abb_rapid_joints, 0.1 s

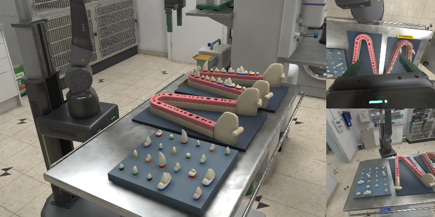R joints -33 15 68 0 97 33, 454 187 1204, 0 0 -100, 0 100 0, 110. Torso joints 428. Base. Camera 909 -1075 1494, -34 82 -45, 93 36 -5
MoveAbsJ [-33.5,15.3,68.1,0.0,96.6,33.4], vmax, fine, tool0;
g_MoveTo 110.0;
Set_torso [428.3];
Set_base [0.0,0.0,0.0];

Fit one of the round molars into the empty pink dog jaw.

MoveAbsJ [-33.4,15.4,68.0,0.1,96.6,33.4], vmax, fine, tool0;
Set_base [1.4,-43.7,0.0];
